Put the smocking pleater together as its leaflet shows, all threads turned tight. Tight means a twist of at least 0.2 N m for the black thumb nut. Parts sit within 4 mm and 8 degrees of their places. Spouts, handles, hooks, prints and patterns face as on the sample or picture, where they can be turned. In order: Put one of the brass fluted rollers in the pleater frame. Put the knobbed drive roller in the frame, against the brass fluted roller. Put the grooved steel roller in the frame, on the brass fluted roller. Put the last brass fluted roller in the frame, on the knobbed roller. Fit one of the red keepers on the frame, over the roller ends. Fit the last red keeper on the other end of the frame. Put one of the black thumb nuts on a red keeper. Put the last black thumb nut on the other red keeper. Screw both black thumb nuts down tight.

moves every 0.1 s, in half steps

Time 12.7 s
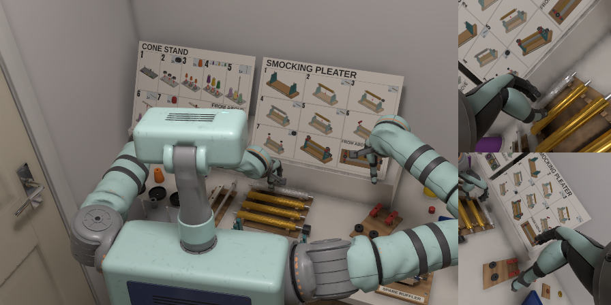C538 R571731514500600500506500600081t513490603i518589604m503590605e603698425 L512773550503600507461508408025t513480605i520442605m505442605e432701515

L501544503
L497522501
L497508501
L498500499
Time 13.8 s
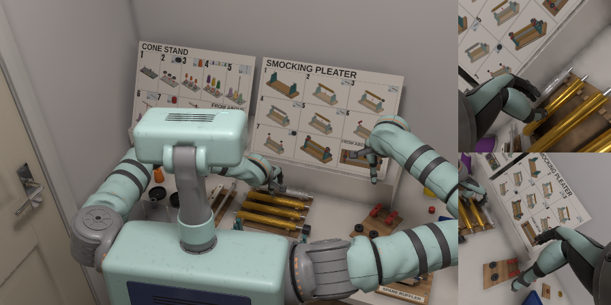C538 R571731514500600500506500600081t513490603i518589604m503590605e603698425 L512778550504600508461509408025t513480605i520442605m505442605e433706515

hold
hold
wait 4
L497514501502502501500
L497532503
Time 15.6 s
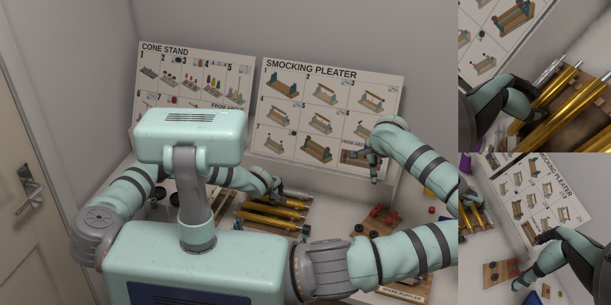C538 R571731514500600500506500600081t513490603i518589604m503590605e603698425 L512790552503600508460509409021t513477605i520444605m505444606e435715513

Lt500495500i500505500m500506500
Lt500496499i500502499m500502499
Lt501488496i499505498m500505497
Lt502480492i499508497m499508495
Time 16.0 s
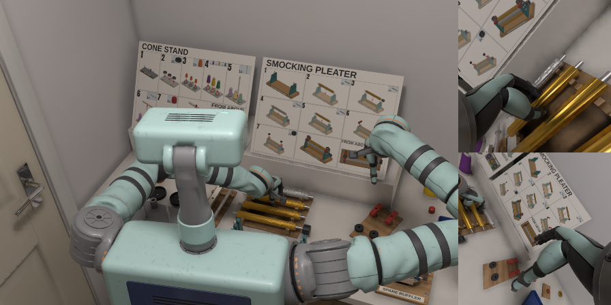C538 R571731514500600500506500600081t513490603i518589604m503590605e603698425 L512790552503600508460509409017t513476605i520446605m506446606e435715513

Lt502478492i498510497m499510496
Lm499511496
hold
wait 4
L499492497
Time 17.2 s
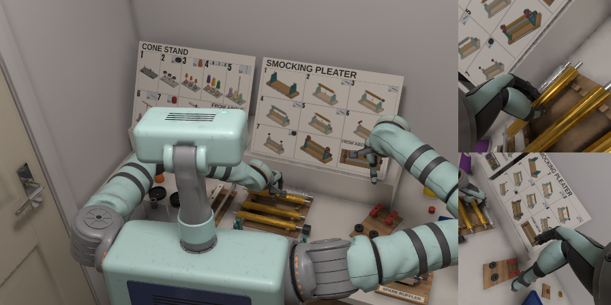C538 R571731514500600500506500600081t513490603i518589604m503590605e603698425 L512782552504600509460509409015t513474604i519446605m505447606e434709514

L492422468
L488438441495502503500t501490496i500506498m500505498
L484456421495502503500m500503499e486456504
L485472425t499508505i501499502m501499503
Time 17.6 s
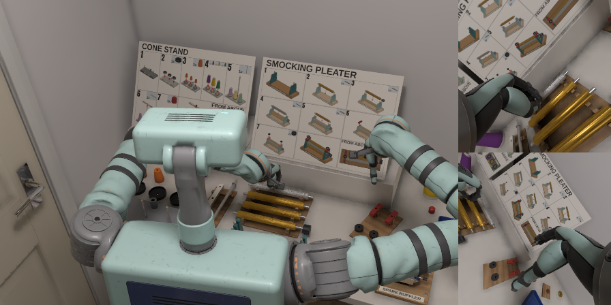C538 R571731514500600500506500600081t513490603i518589604m503590605e603698425 L510769541503600506459506409000t514459600i519453603m505456602e429698516

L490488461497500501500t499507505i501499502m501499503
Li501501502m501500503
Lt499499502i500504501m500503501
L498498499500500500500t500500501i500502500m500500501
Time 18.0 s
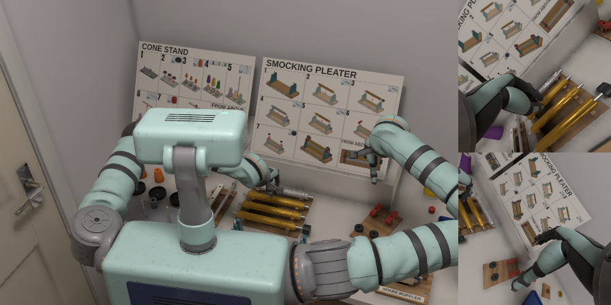C538 R571731514500600500506500600081t513490603i518589604m503590605e603698425 L509768536502600505459505409000t513466605i520453606m506455606e429696516

L499502510t500508500i500494500m500492500
L503512528503500499500t500514499i500487499m500486499
L507522549503498497500
L507532561503498497500m500492500
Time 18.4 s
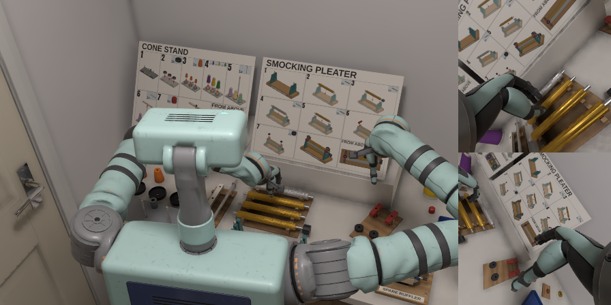C538 R571731514500600500506500600081t513490603i518589604m503590605e603698425 L510771542503600506460507409018t513476605i520445605m506445605e430700516

L505534554
L504532533503500499500
L500522513t500501500
L499510502503500499500
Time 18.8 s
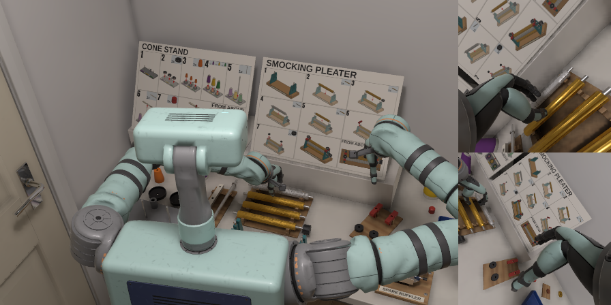C538 R571731514500600500506500600081t513490603i518589604m503590605e603698425 L512778551503600507460508409025t513479604i520441605m506442605e432706515

L498502499
hold
hold
hold
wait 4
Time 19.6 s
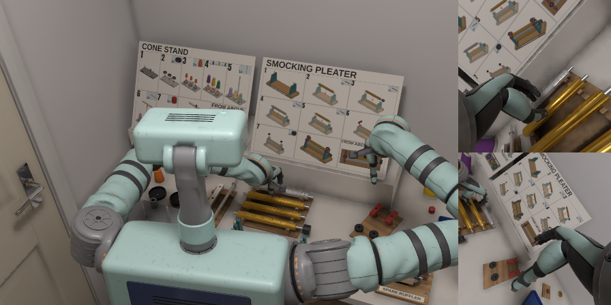C538 R571731514500600500506500600081t513490603i518589604m503590605e603698425 L512779551504600508460509409025t512479604i520441605m506442605e432707515

L496514499
L496530501500498500500
L497534501e515522494
L500534500
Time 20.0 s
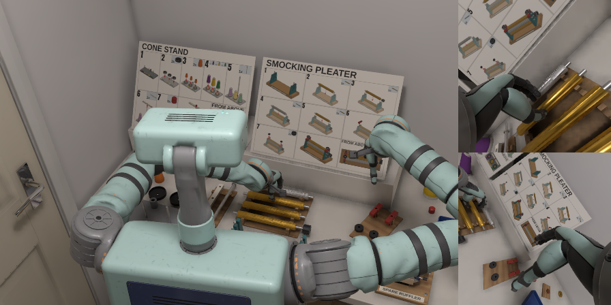C538 R571731514500600500506500600081t513490603i518589604m503590605e603698425 L511784551503600508461508408025t512479604i520441605m506442605e434710514

L499530502
L498522499
L496510499
hold
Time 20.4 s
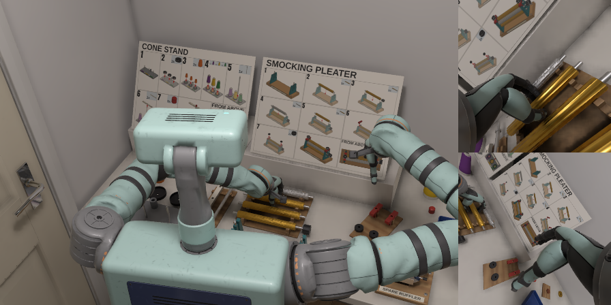C538 R571731514500600500506500600081t513490603i518589604m503590605e603698425 L512790552503600508461508408025t512479604i520441605m506442605e435714513

hold
hold
Lt500496500i500504500m500505500
hold
Lt500496500i500504500m500505500
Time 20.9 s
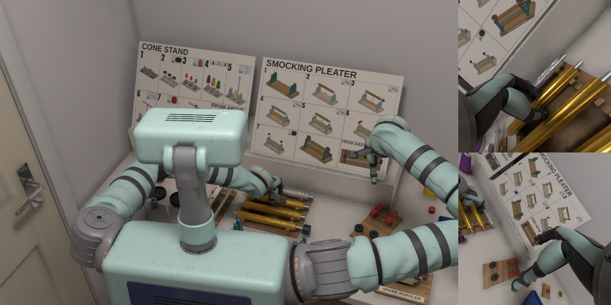C538 R571731514500600500506500600081t513490603i518589604m503590605e603698425 L512790552503600508461508408019t513477604i520444605m506445606e435714513

Lt500496500i500504500m500500499
Lt500501500i500501500m500501499
Lt501493498i499503499m499505498
Lt502485495i499507498m499510497
Lt502479493i498510497m499512496
hold
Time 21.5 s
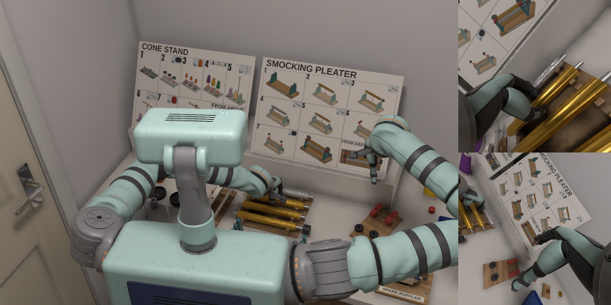C538 R571731514500600500506500600081t513490603i518589604m503590605e603698425 L512790552503600508461508408015t513475604i520446605m505446605e435714513

Li499510497
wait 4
L499486497
L499468497
L496446499
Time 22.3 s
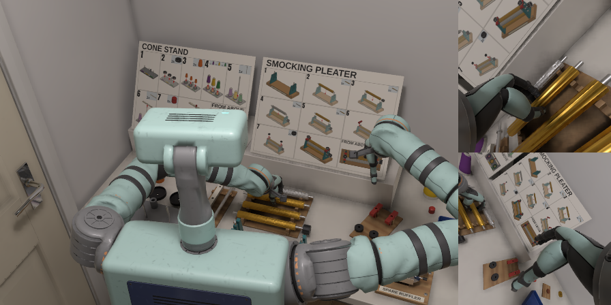C538 R571731514500600500506500600081t513490603i518589604m503590605e603698425 L512788552503600508461508408015t513475604i520447605m505447605e434713514

L497428497
L496420482497502501500e489446507
L490424454495502503500e487438506
L486438428
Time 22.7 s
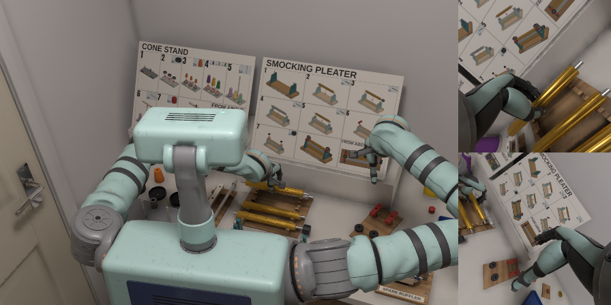C538 R571731514500600500506500600081t513490603i518589604m503590605e603698425 L511773547503600506460507409015t513475604i520447605m505447605e431701516

L483456412497502501500
L481468405495502503500
L482474401
L482476401497500501500e508470496
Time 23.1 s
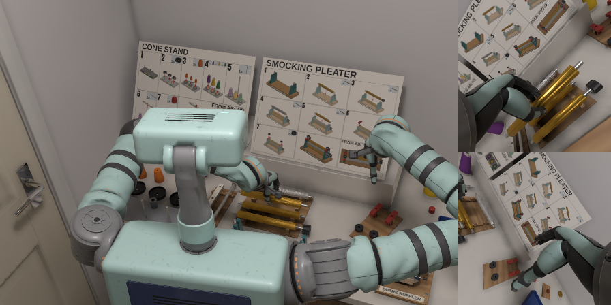C538 R571731514500600500506500600081t513490603i518589604m503590605e603698425 L507766528502600504459505409015t513475604i520447605m505447605e428694516

L482478401495500503500e515468494
L482480401495502503500e517472493
L483486406e524474491
L485498430497500501500
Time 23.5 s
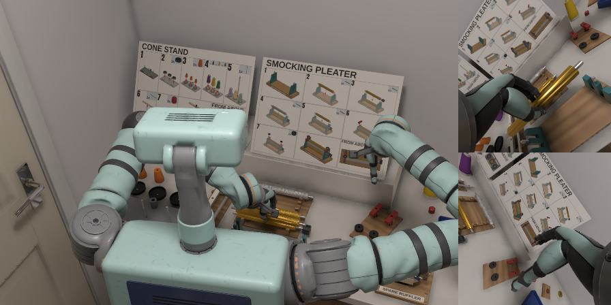C538 R571731514500600500506500600081t513490603i518589604m503590605e603698425 L504762507501600502458502409015t513475604i520447605m505447605e432687514

L491516463495500503500
L496520488
L497512497
L499502497
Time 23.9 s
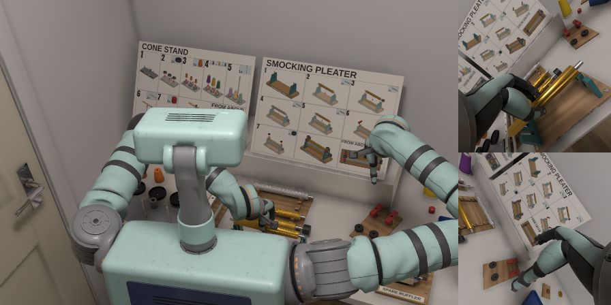C538 R571731514500600500506500600081t513490603i518589604m503590605e603698425 L503766502500600500458500409015t513475604i520447605m505447605e434689514

hold
hold
hold
hold
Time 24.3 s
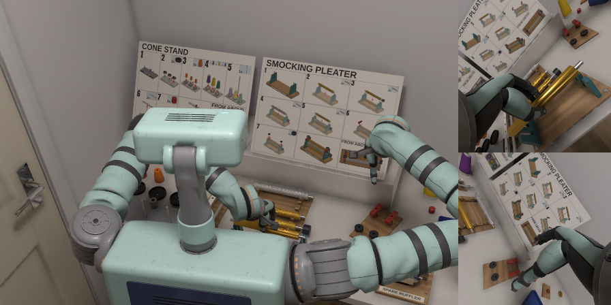C538 R571731514500600500506500600081t513490603i518589604m503590605e603698425 L503767502500600500458500409015t513475604i520447605m505447605e434690514

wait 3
Lt501480493
hold
L496502499
L494516500501502503500
